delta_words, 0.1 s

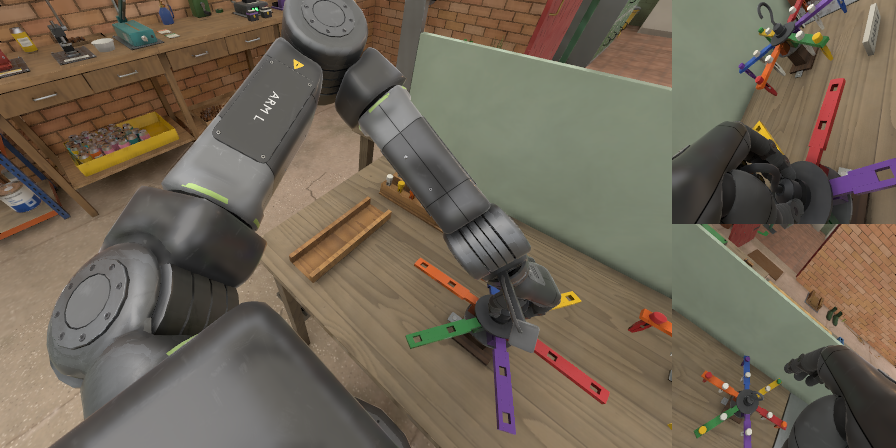R 495 79 11, 0 100 0, 71 0 71, 96, tips 15 -12 123, 21 106 124, 4 106 125, -13 107 122, -28 104 102. L 283 451 191, 4 100 6, -100 4 1, 17, tips 15 -29 124, 21 -61 125, 3 -62 126, -13 -56 122, -28 -58 110. Base. Head 45 48. Camera 588, -1 75 66, 100 2 0

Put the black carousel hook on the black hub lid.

R right 0 tipaway 0 L left 2 down 2 away 1 cw 16 close 15t500484496i500509497m501508497r500500500l500500500 B500500500 E499500
